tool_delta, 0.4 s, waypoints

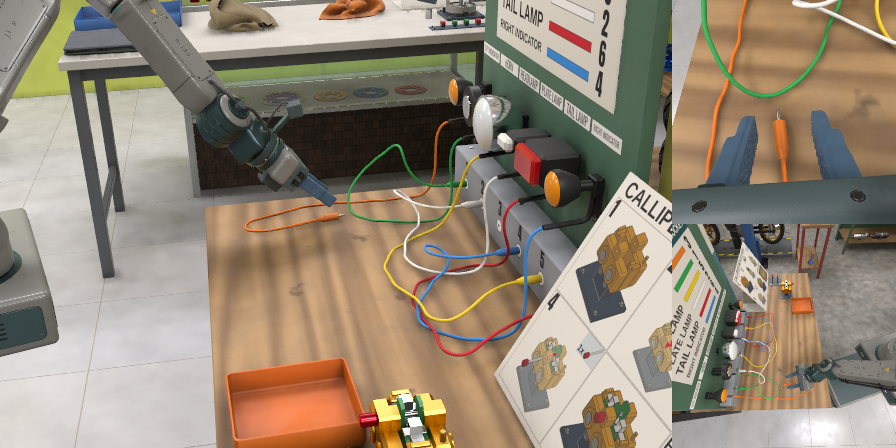R -41 584 1347, 69 69 20, 30 -1 -96, 40. Camera 639, -1 43 90, 100 3 0

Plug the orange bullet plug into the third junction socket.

R471495527504500496479
